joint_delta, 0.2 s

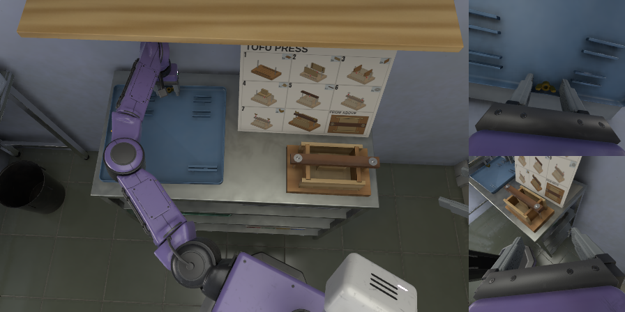R joints 137 74 55 105 121 74 -73, 506 -238 208, 22 73 -64, 96 -29 0, 94. L joints 105 69 66 56 68 102 159, 511 621 21, 0 0 -100, -44 90 0, 54. Torso joints 668. Base. Camera 64 145 1048, 31 16 -94, 44 -90 -1

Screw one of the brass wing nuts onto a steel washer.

L499499500499501500499460 B500500500
